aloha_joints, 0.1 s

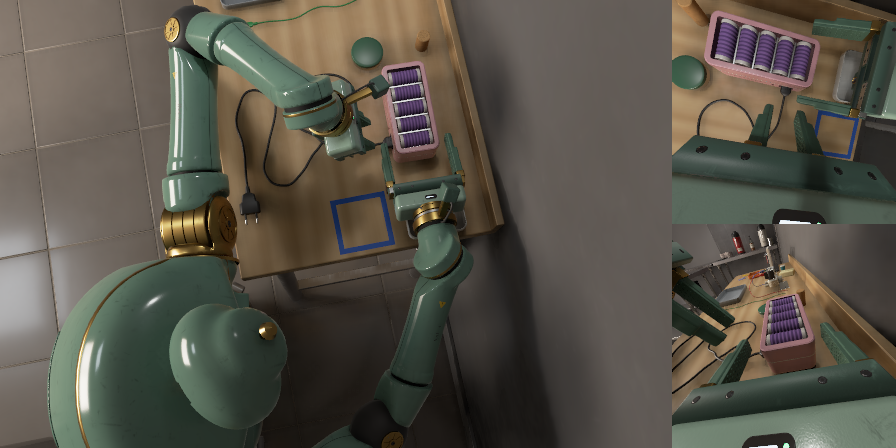R joints 103 -24 -62 56 -95 48 -50, 541 363 913, -10 97 -23, 99 11 1, 97. L joints 46 97 23 131 -118 125 6, 454 382 939, 42 4 -91, 11 -99 0, 30. Torso joints 58. Camera 386 -6 2154, 1 19 -98, 100 -6 0
[0.801, 1.697, 0.404, 2.288, -2.064, 2.179, 0.105, 0.28, 1.794, -0.414, -1.078, 0.977, -1.649, 0.830, -0.876, 0.88, 0.058]

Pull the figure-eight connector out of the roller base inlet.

[0.802, 1.679, 0.395, 2.293, -2.081, 2.171, 0.102, 0.28, 1.827, -0.415, -1.128, 0.956, -1.570, 0.785, -0.880, 0.88, 0.058]
